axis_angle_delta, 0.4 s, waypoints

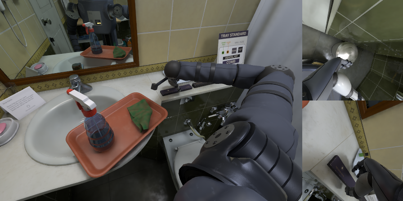R 432 -561 851, -24 -48 -85, 91 -41 -2, 31, tips 15 15 124, 15 78 126, 6 44 74, -10 40 66, -21 39 60. L 260 243 483, 69 -70 -20, -22 -46 86, 96, tips 15 12 123, 21 -106 124, 4 -106 125, -13 -107 122, -28 -104 102. Base. Head -44 43. Camera 110 -58 1286, 53 -51 -68, -69 -72 0

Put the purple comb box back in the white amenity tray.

right position: -0.1 -0.3 -1.7; rotation: -0.42 -0.87 0.25 0.5; gripper: 1.8; thumb: 0.0 0.9 0.0; index: 0.0 -1.1 0.0; middle: 0.0 0.0 -0.1; ring: 0.0 0.0 0.0; little: 0.0 0.0 0.0
left position: 0.0 0.0 0.0
base: 0.0 0.0 0.0
head: 0.1 0.0
